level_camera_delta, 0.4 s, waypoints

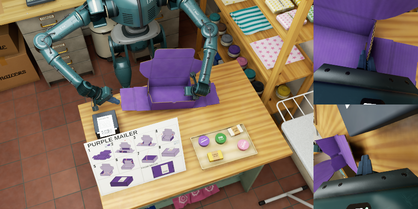R -259 1519 995, 68 73 8, -72 69 -10, 0. L 135 1543 1066, -21 84 50, 98 17 13, 3. Base. Camera 2442, -3 84 54, 100 3 0

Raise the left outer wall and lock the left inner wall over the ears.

R551518507501500496500 L500502501501500502497 B500500500
